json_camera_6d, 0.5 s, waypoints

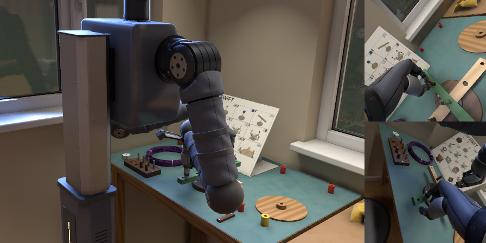R 18 186 1408, -4 96 28, 10 -28 96, 9, tips 15 30 125, 16 64 126, 6 43 75, -10 40 66, -21 39 59. L 161 124 1536, -4 96 29, -94 6 -33, 1, tips 15 -36 124, 16 -58 126, 7 -45 62, -10 -43 56, -22 -42 51. Base. Camera 658, 4 -96 -28
{"right": {"position": [0.018, 0.186, 1.408], "rotation": [-0.994, -0.066, 0.086, 0.101, -0.275, 0.956], "gripper": 0.009, "thumb": [0.015, 0.030, 0.125], "index": [0.016, 0.064, 0.126], "middle": [0.006, 0.043, 0.075], "ring": [-0.010, 0.040, 0.066], "little": [-0.021, 0.039, 0.059]}, "left": {"position": [0.161, 0.124, 1.536], "rotation": [0.335, 0.284, -0.898, -0.941, 0.063, -0.331], "gripper": 0.001, "thumb": [0.015, -0.036, 0.124], "index": [0.016, -0.058, 0.126], "middle": [0.007, -0.045, 0.062], "ring": [-0.010, -0.043, 0.056], "little": [-0.022, -0.042, 0.051]}, "base": [0.000, 0.000, 0.000]}

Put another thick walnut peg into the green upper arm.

{"right": {"position": [0.016, 0.187, 1.410], "rotation": [-0.994, -0.066, 0.086, 0.101, -0.275, 0.956], "gripper": 0.009, "thumb": [0.015, 0.030, 0.125], "index": [0.015, 0.064, 0.126], "middle": [0.006, 0.043, 0.075], "ring": [-0.010, 0.040, 0.066], "little": [-0.021, 0.039, 0.059]}, "left": {"position": [0.160, 0.127, 1.535], "rotation": [0.336, 0.270, -0.902, -0.942, 0.104, -0.320], "gripper": 0.000, "thumb": [0.016, -0.047, 0.121], "index": [0.018, -0.047, 0.122], "middle": [0.007, -0.045, 0.063], "ring": [-0.010, -0.043, 0.056], "little": [-0.021, -0.041, 0.051]}, "base": [0.000, 0.000, 0.000]}
